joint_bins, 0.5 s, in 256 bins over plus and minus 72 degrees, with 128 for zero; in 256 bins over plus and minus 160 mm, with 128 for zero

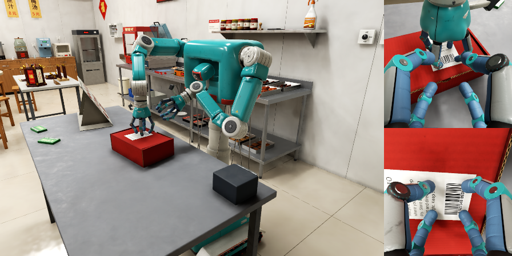R joints 101 14 -117 72 -63 52 98, 468 -15 96, 0 0 -100, -85 53 0, 48, tips 0 -31 123, 31 0 123, 0 31 123, -30 0 123. L joints 23 10 -66 126 149 92 13, 371 0 176, 87 -19 -45, 19 -73 66, 48, tips 0 31 123, 31 0 124, 0 -31 123, -31 0 123. Torso joints 510. Base. Camera 913 1084 547, -52 -78 -35, -83 56 -1

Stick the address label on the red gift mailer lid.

132 131 129 133 129 129 129 153 128 112 127 141 128 128 128 142 128 111 128 127 127 133 131 137 131 130 124 148 128 141 128 141 128 127 128 114 128 115 128 128 128 128 128 128
